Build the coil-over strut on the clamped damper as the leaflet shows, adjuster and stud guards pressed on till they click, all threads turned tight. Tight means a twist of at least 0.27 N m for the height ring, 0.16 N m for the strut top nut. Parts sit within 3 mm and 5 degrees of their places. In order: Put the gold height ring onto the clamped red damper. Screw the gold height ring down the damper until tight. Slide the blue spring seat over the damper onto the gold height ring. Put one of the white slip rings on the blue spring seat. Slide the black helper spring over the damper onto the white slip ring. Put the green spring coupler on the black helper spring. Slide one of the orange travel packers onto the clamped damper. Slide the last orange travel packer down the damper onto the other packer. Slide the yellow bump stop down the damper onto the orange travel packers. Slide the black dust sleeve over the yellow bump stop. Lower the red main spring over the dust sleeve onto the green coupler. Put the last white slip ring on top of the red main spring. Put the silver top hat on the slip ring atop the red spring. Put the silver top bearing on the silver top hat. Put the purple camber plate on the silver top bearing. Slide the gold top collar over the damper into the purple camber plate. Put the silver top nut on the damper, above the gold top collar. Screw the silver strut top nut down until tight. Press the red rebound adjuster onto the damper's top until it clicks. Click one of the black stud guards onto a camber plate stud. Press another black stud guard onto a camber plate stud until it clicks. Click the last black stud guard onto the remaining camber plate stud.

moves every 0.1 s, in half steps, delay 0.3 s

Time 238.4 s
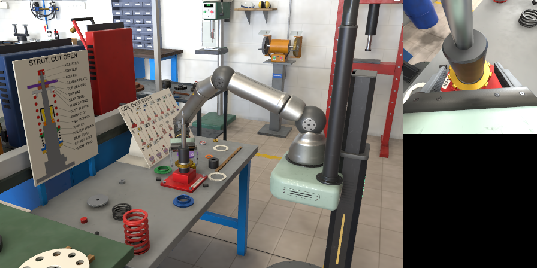C521 R478673616511559420401500486096e521577618

R501500498500504500490
R499500497500520500490
R497500497500536500500
R496500499500554500500
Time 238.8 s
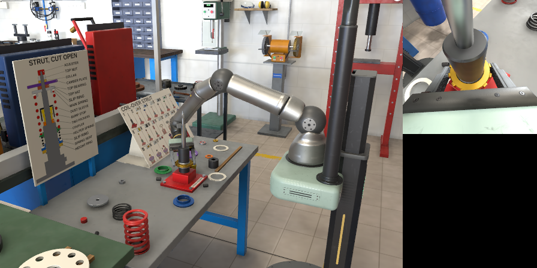C521 R479673616516559421402500480081e520579617

R494500498500568500500
R494500498500576500500
R494500500499580502500
R494500500499584502500
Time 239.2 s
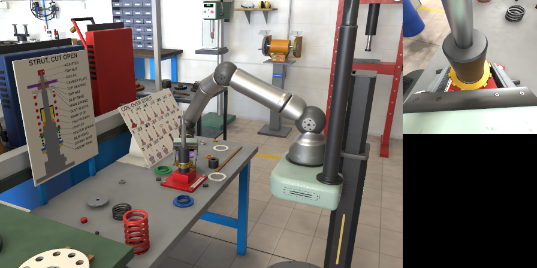C521 R478673616483559421402500522081e525568619

R493500502500582500500e528450480
R493500502500580500500
R493500502500578500500
R495500503500576500500e497474446
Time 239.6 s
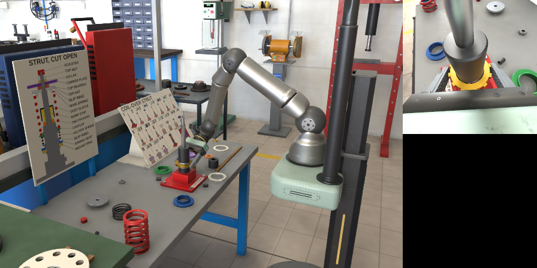C521 R477673616442558443429500571081e532558618

R496500501501576498500e484484419
R497500503501574498500e482490408
R497500503500570500500
R499500504500570500500
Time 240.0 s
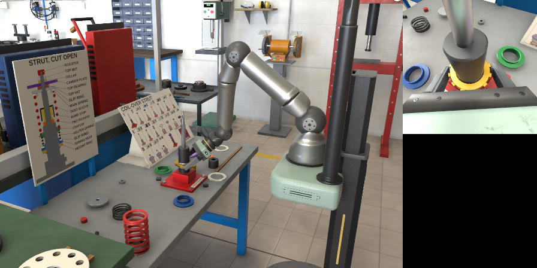C521 R476673618419559493491500600081e533550605

R499500504500570500500
R501500504500568500500
R501500504500564500500
R501500503502560501500
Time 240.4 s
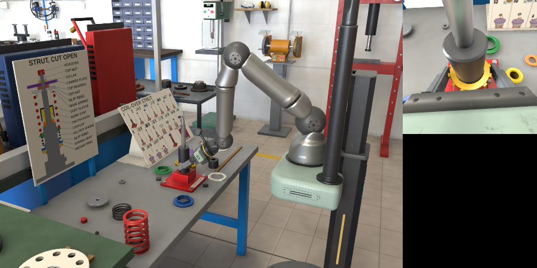C521 R476673619426559532539500592081e531549589

R501500503502558501500
R501500503502558501500e492520466
R501500503502558501500e484516516
R501500503499564502500e474522548
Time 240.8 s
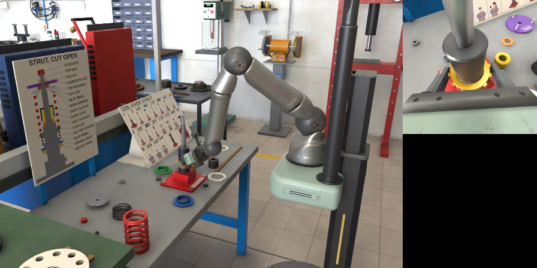C521 R477673619450559563578500562081e530552570

R503500503499574502500
R503500503499580502500
R504500501501582503500
R506500500501584503500
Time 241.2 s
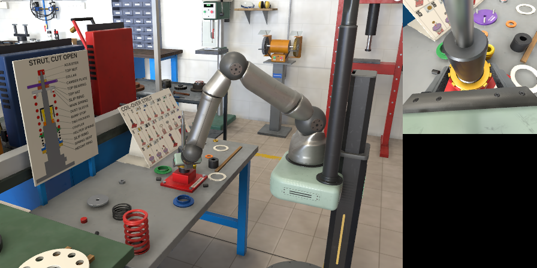C521 R478673620486559580599500517081e527556570

R506500500501584503500
R505500497501580503500
R505500497502570501500
R505500497502556501500e485550552
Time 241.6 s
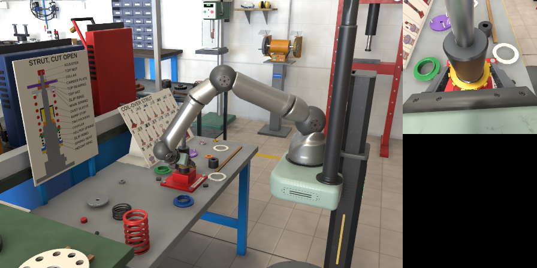C521 R479673619543559568585499447081e516572581

R503500499502540501500
R503500499502524501500
R503500499502510501500
hold
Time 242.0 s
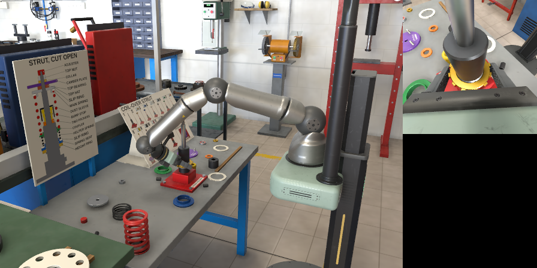C521 R480673619567559545557499418081e512582589

hold
R502500501502502501516
hold
hold
hold
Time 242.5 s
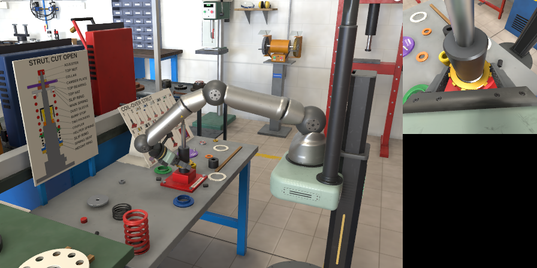C521 R480673619570559541551499414081e512585592

R499500502500492500500
R499500502500476500500
R497498501501458503500
R497498503500442500500
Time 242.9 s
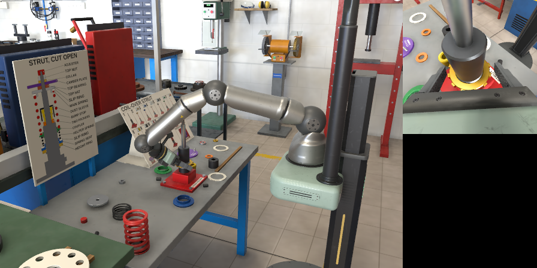C521 R480673619570559541551500414097e512585591

R494500504500424500500
R492500504500408500500
R493498502502400501500
R491498501501396503500
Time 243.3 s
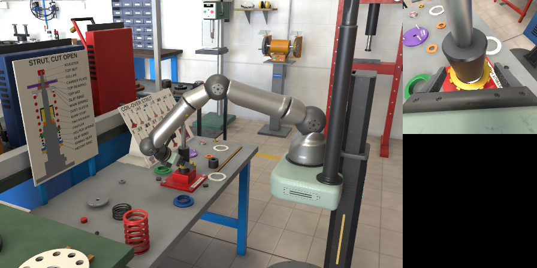C521 R480673619555559560574500432097e514577587

R492500498500404500500e544434456
R497500497498418499500e536452468
R495500496498428499500
R496498499500432500500e519476500
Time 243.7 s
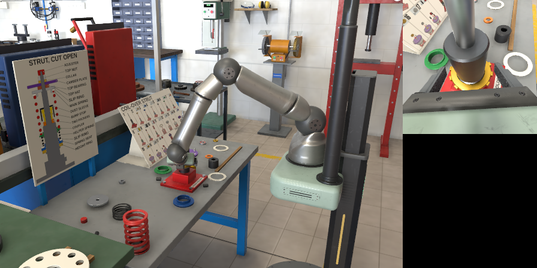C521 R478673620491558581599501510097e525557575

R496500499500434500500
R495500496500434500500
R493500496500432500500
R494500494500428500500
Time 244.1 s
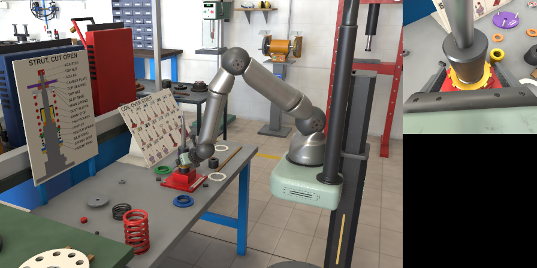C521 R477673619450559564579500562097e530551575

R496500494499428502500
R496498494499426502500
R494498494499424502500
R495498496499424502500
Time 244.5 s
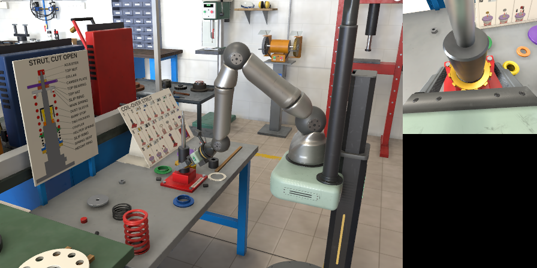C521 R477673618426559531537499593097e531549593

R497498497499424502500
R499498497499424502500e508520559
R498498499499422502500e482532522
R499498497499414502500e468544508
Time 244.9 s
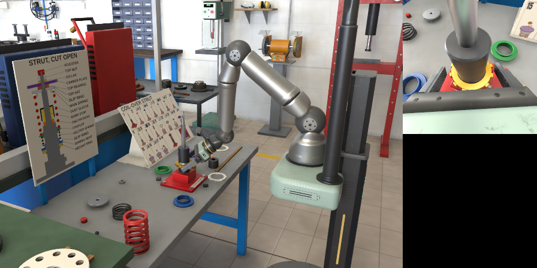C521 R476673617421559485482500598097e536550613

R502498494499404502500
R505500497500400500500
R507502498500402500500
R507502498500412500500
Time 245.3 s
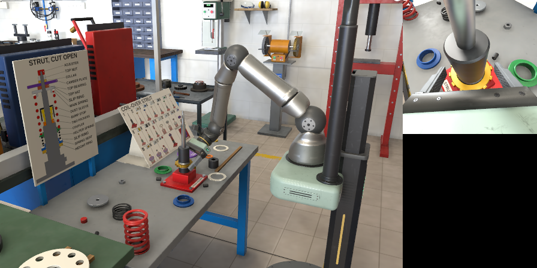C521 R476673616445559441427500568097e530559617

R506500500500426500500
R504500499500446500500
R503500499500464500460
R502500501500480500460
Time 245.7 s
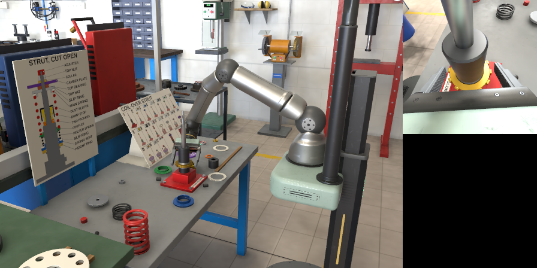C521 R478673616491559420401500511097e524571619

R500500500500494500460
R500502500500500500490
R500502500500500500490
R498502499500512500490
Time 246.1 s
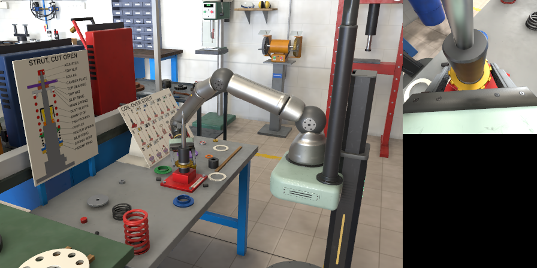C521 R479673616516559421402500480081e520578617

R498502499500528500500
R496502499500546500500
R496502499500562500500
R494502500500574500500
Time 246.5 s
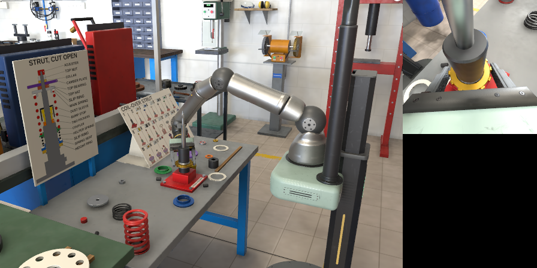C521 R478673616508559420401500490081e521576618

R494502500500580500500e533440496
R494502500499582502500
R493500502499582502500
R493500502500582500500e524456478
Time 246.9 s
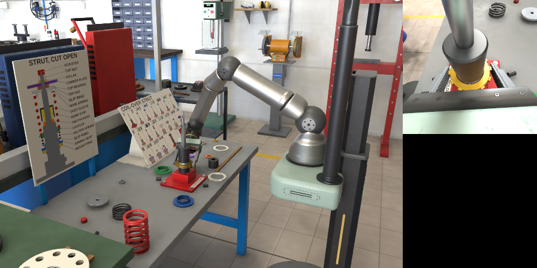C521 R477673616464559427410500544081e528563618

R495500503500580500500
R495500503500578500500
R497502503500576500500e491482436
R497502503500574500500e479490409
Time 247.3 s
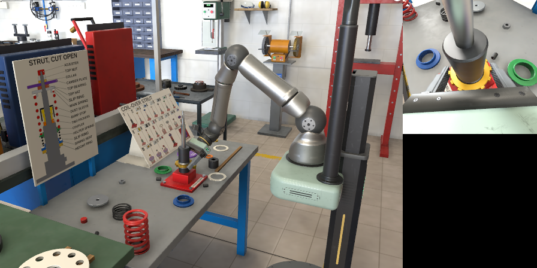C521 R476673617428558463455500589081e534553614

R499502504500574500500
R499502504500572500500
R501502504501570498500
R501502503501570498500
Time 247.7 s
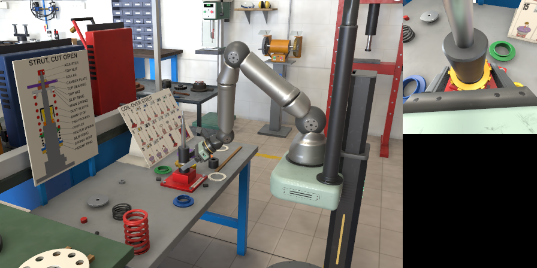C521 R476673618419558511513500599081e531550597

R503502503500566500500
R503502503500562500500
R503502503500560500500
R502500501500558500500
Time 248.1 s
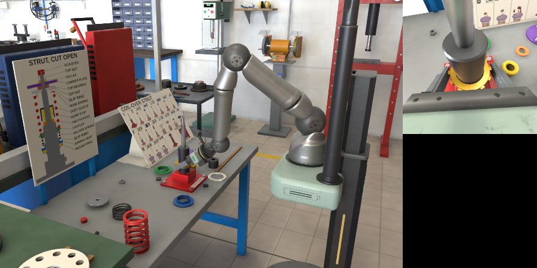C521 R476673619437558551562500578081e530551576

R502500501500558500500e489518490
R502502501500558500500e477516543
R502500501500568500500e469528555
R504500501500578500500
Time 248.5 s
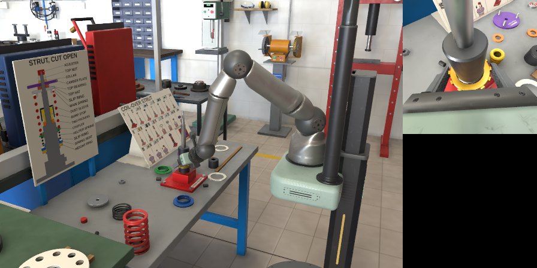C521 R477673620462558572588500547081e530554564

R504500499500582500500
R505502497500584500500
R505502497500584500500
R505502497500582500500
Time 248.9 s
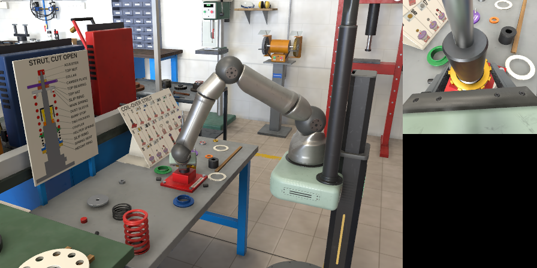C521 R478673620506559581600500492081e523560573

R504502495500574500500
R504502495500564500500
R501502496500548500500e488546549
R501502496500534500500
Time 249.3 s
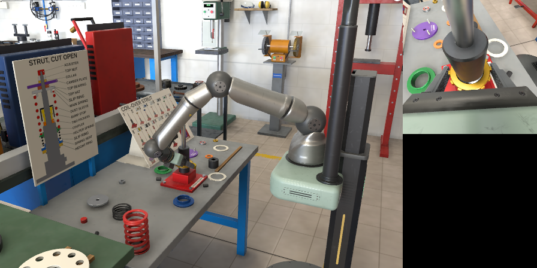C521 R480673619554559561575500434081e515575583

R501502498500518500500
hold
hold
R501502498500500500515
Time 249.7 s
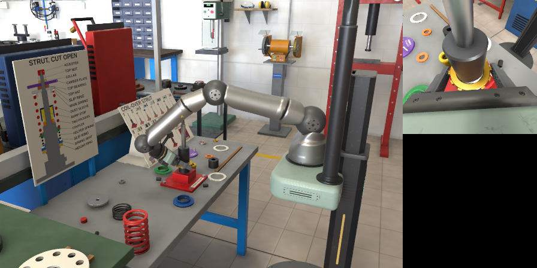C521 R480673619571559540549500413081e512586592

hold
hold
hold
R497498501500492500500
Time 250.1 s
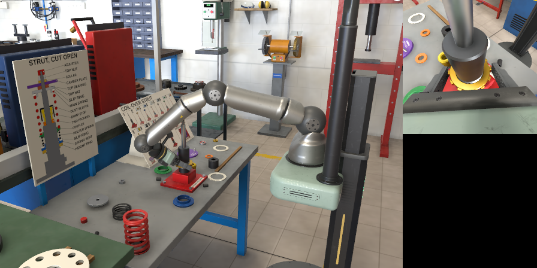C521 R480673618571558539549500413096e512586592

R497498503500478500500
R499498504500460500500
R499500504499442502500
R495500503501426503500
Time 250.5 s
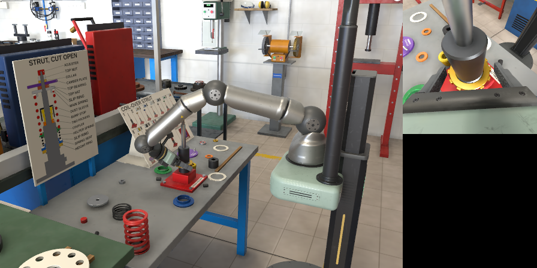C521 R480673619568558545556499417096e512584591

R493498502502412501500
R493498502500402500500
R493498502500398500500
R492500499500406500500e542436457
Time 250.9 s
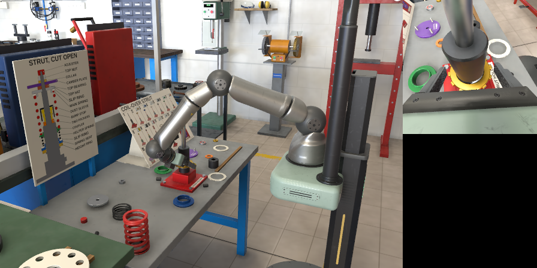C521 R479673620533558574591500459096e517570583

R493502496500420500500e535454446
R495500496500432500500e529472436
R496500499500436500500
R498498499500438500500
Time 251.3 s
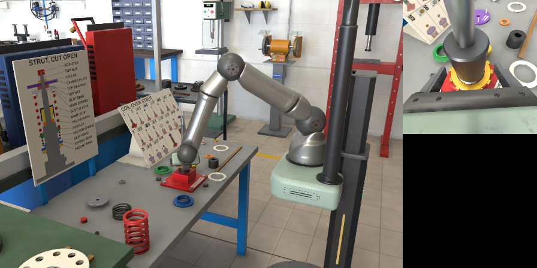C521 R477673620482558579598500522096e524558576

R498500499500438500500
R496500494500436500500
R494502494498432499500
R493500496498430499500
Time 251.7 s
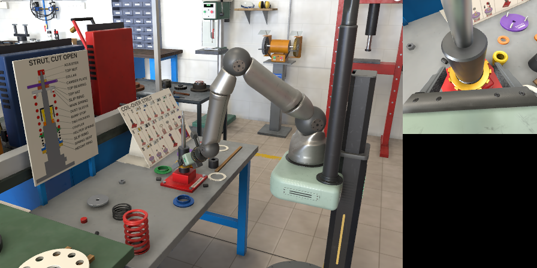C521 R477673620444558558572500570096e530551573

R493498496499428502500
R494498494499426502500
R496500492499424502500
R497498495499424502500
